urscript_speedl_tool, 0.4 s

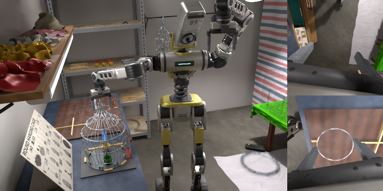R -297 639 1387, 0 100 0, -91 0 -42, 95. L 363 260 1179, 0 100 0, 100 0 0, 110. Base. Camera 791, -2 38 92, 100 6 0

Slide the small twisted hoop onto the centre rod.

speedl(in_tool([0.200, 0.048, -0.176, -0.01, -0.02, 0.52]), a=5) # right
rq_move(40) # right
speedl(in_tool([0.000, 0.000, 0.000, 0.00, 0.00, 0.00]), a=5) # left
rq_move(0) # left
set_base([0.000, 0.000, 0.000])
